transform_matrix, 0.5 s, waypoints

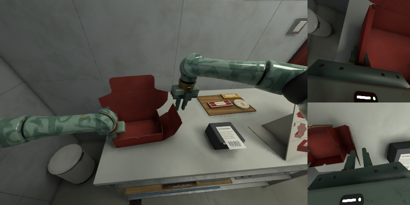R 538 -167 955, -2 4 -100, 9 -99 -5, 22. L 508 164 821, 38 4 -92, 8 -100 -2, 9. Base. Head -4 41. Camera 175 -8 1315, 75 -6 -66, -8 -100 0
right matrix: 0.996 0.089 -0.018 0.538 0.090 -0.995 0.044 -0.167 -0.014 -0.045 -0.999 0.955; gripper: 0.022
left matrix: 0.922 0.075 0.380 0.508 0.064 -0.997 0.043 0.164 0.383 -0.016 -0.924 0.821; gripper: 0.009
base: 0.000 0.000 0.000
head: -0.077 0.719

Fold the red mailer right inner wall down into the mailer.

right matrix: 0.996 0.076 -0.055 0.537 0.092 -0.900 0.427 -0.177 -0.017 -0.430 -0.903 0.885; gripper: 0.047
left matrix: 0.914 0.072 0.400 0.509 0.056 -0.997 0.050 0.166 0.402 -0.023 -0.915 0.808
base: 0.000 0.000 0.001
head: -0.080 0.718
